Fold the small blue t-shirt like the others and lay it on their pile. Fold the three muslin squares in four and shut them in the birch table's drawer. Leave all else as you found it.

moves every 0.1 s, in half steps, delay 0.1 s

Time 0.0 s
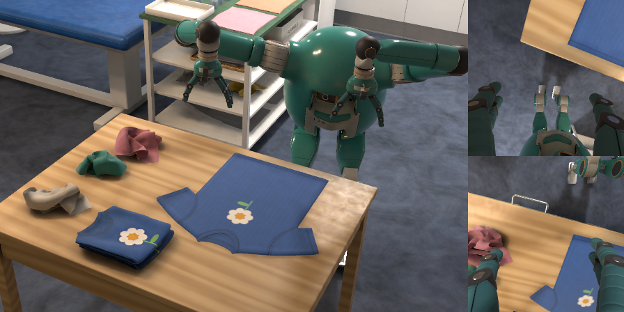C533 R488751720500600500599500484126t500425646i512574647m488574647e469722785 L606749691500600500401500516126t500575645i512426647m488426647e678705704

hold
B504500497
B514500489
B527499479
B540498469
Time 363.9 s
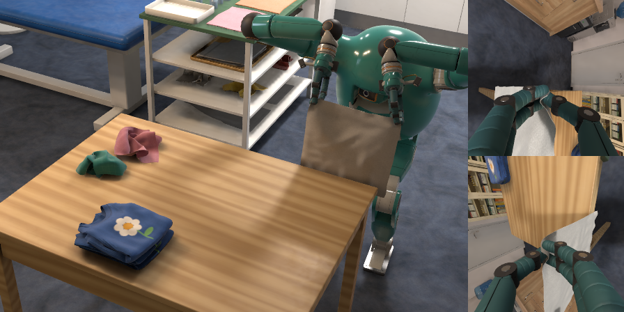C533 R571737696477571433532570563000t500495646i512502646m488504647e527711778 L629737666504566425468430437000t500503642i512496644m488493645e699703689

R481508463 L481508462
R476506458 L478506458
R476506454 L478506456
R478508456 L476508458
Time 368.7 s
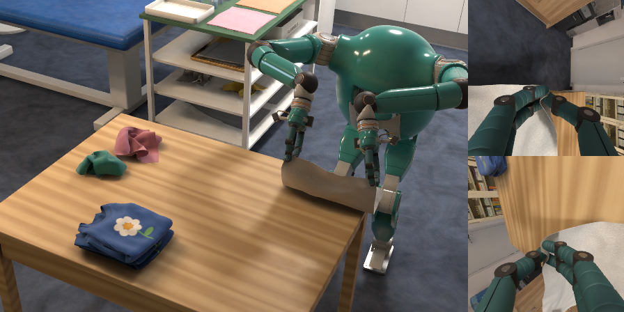C533 R550762655478570433532571563000t500495646i512502646m488504647e532729760 L608763625503565424468429437000t500503642i512496644m488493645e679722683

R515510529500500502500e488492519 L515508529
R515512529498498502500 L515510529
R515512529 L515512529
R515516529 L515516529
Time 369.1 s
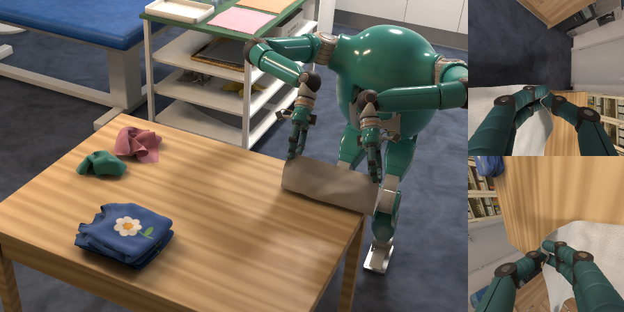C533 R553764661477570432531572563000t500495646i512502646m488504647e529728764 L611764632503565424468429437000t500503642i512496644m488493645e683721683

R514516527 L514516527
R514518527500500500500 L514516527500498500500
R514516527498500500500 L514516527498498500500
R512516527 L514518527498500500500
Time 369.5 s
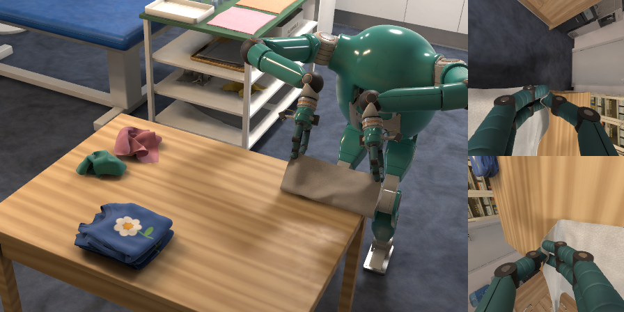C533 R557768668477569431531572562000t500495646i512502646m488504647e526729767 L615768638504565424469428438000t500503642i512496644m488494645e687722682

R512520527498500502500 L514520525498500500500
R514522525496500502500 L514520525498500502500e510500499
R512522525 L512520525496500502500
R512520525498500500500 L512520525
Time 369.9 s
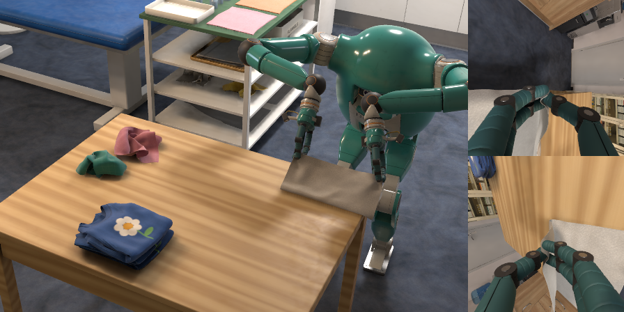C533 R559773673476567430530574560000t500495646i512502646m488504647e524732770 L618772644502563422470426440000t500503642i512496644m488494645e689722681

R512522525496500502500 L512524523498500500500
R512522523496500502500e497502506 L514524523496500502500
R512522523496500502500 L514522525496500502500
R512522523496500502500 L512522525496498502500
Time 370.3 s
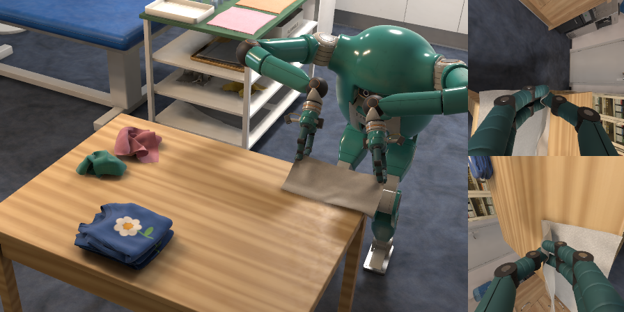C533 R562777678475565428529576558000t500495646i512502646m488504647e523733771 L620777649501561421470424442000t500503642i512496644m488494645e691725681

R512524525494500503500 L512522523494498503500
R512524525494500503500 L512522523494500503500
R514524525494500503500 L512522523494500503500
R512524523494500503500 L512524523494500503500
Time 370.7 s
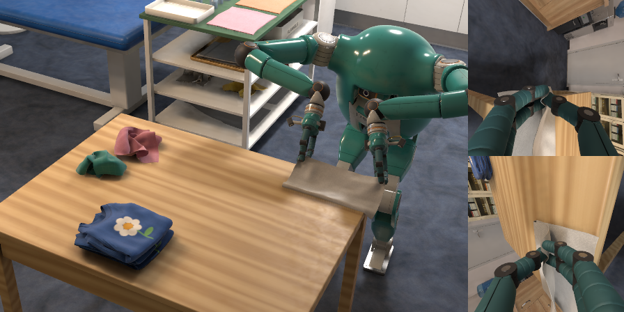C533 R565782684474561425528579555000t500495646i512502646m488504647e522736773 L623782654501557418472421445000t500503642i512496644m488494645e691727680

R512524521494500503500 L512524523494500503500
R512524523496500502500 L512524523496500502500e496510498
R512524521496500502500 L510524521496500502500e494508499
R509520517 L509520517
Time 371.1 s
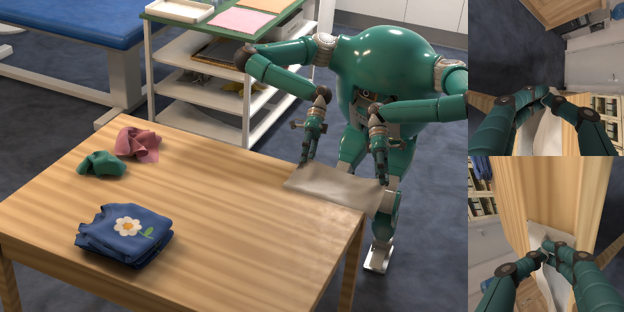C533 R567787688473558423526581552000t500495646i512502646m488504647e521741773 L625787659499554416474419448000t500503642i512496644m488494645e690730680

R507514511498500502500 L507514511498500500500
R503508506 L503508506
hold
L500500500
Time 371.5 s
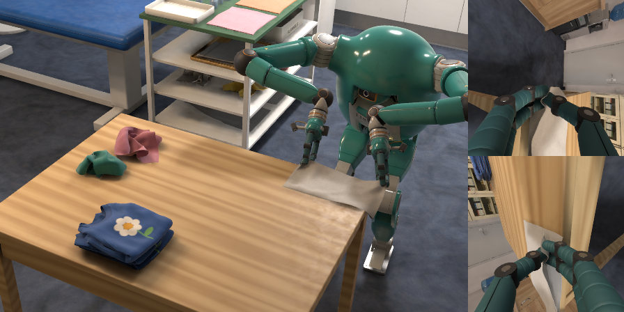C533 R568789690473557422525582551000t500495646i512502646m488504647e521742772 L626789661499554416474418448000t500503642i512496644m488494645e689731680

hold
Ri500488494
R500498500t500511494i500493496m500492496 L500498498t500495498i500504498m500507497
R500496500t500503498i500499499m500498499 L500496498t500504502i500496501m500499500
R500496498t500492500i500510500m500508500e500490500 L500496498t500510503i500492502m500494501
R500496498t500496500i500505500m500504500 L500496498t500512503i500491502m500493501
R500496498t500489500i500512500m500511500 L500496498t500511502i500491502m500492501
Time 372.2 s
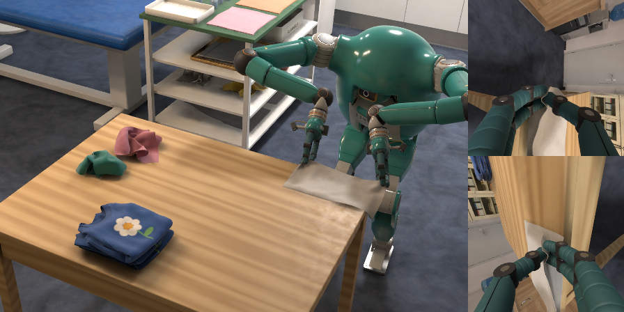C533 R568788690473557422525582551000t500491645i512507646m488507647e521741772 L626788660499553416474418449002t500509644i512491645m488490646e689730680

R500496498t500496500i500505500m500504500 L498496500t500506501i500495501
R498494498t500492500i500508500m500508500 L498496500t500505500i500495500m500494500
L498496498
L500498498m500497500
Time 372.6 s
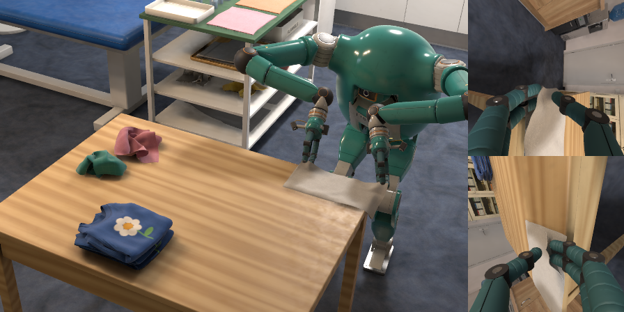C533 R568787690473557422525582551015t500483646i512516646m488515647e521740773 L626787660499554416474418448018t500518645i512484647m488484646e689730680

hold
hold
hold
R505500508 L505500510
R509500515t500499500i500501500m500501500 L512500519i500499500m500498500e494486504
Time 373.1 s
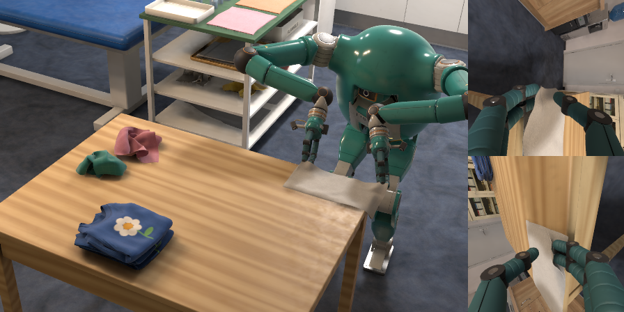C533 R568787690473557422525582551020t500481646i512518646m488518647e521740773 L626787660499554416474418448020t500519645i512482646m488482646e690730680

R512500525 L516502529e491474507
R515500531t500499500i500501500m500501500 L517502533t500501500i500499500e491470507
R515500529i500501500 L518500529i500499500e493478507
R514500523t500499500i500502500m500502500 L516500521500500500500t500502500i500498500m500499500e496486504
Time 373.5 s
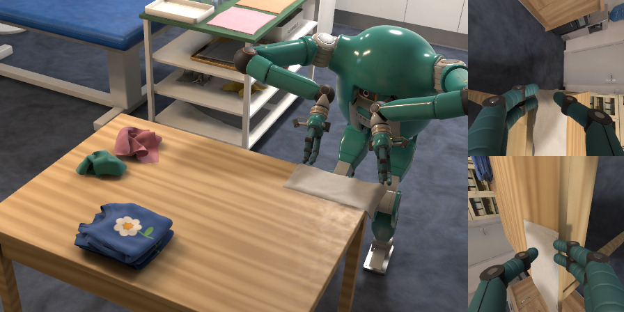C533 R570787695473557422525582551022t500480646i512519646m488519647e521741773 L629788666499553415474418449022t500520645i512481646m488480646e688725681

R508498519506502497500t500499500 L515500511500506502500e512486503
R501494516512502497500t500498500i500502500m500502500 L516498501498512504500t500502500i500498500m500498500e534488499
R489480515518504494500 L527488486499522506500
R477470518523504492500t500497500i500502500m500502500 L538482475499528506500t500502500i500498500m500498500
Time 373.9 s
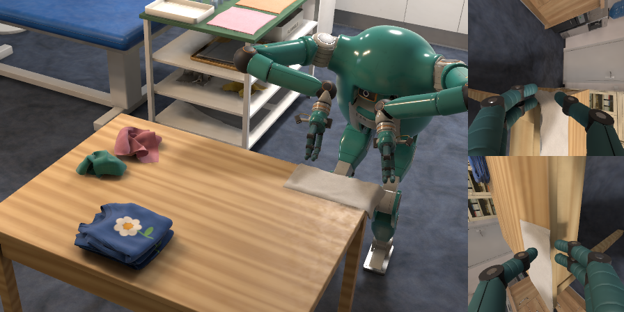C533 R572786699473561426527579555026t500478646i512521646m488521647e521737774 L632787668492553415472417451026t500522645i512479646m488479646e696722681

R468462521525504492500t500498500 L542480470499532508500
R462462521525504492500t500498500i500502500m500502500 L538482473499534508500t500502500i500498500m500498500
R460466520521504492500 L526490474499534508500
R459472518518502494500t500499500 L514496477499532508500
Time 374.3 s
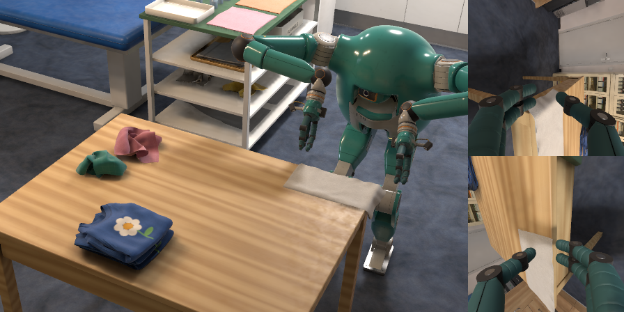C533 R564779704475575439534566567030t500476646i512523647m488523647e518729783 L640783662470551419466415459030t500524645i512477647m488477646e724722686

R459476518514502495500i500501500m500501500e492474543 L506500475499532508500t500501500i500499500m500499500
R459478518512502495500t500499500i500501500m500501500 L502500474499532508500t500501500i500499500m500499500e581534535
R459478518510502497500 L502502472499530508500i500499500e577548534
R459480516510502497500 L501502468497528508500e563546531
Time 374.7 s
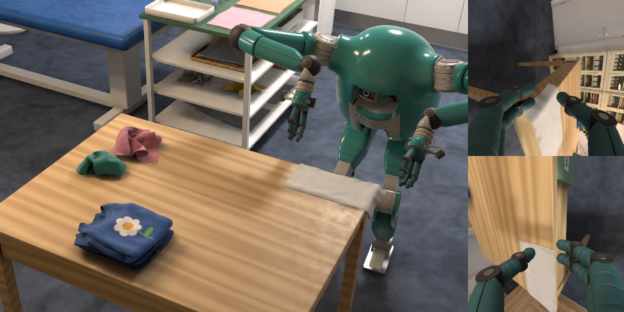C533 R556774708477582447537557573032t500475646i512524647m488524647e516725792 L641783657449548428462413469032t500525645i512476647m488476647e741729694

R457482518512502497500t500499500i500501500m500501500 L499500466497528508500t500501500i500499500m500499500e549534528
R453480518512502497500 L495498464499530508500e536522523
R453482518512502497500t500499500i500501500m500501500 L493500464499532508500t500501500i500499500m500499500e523516516
R455484518514502495500i500501500 L493500468497534508500t500501500e515512511
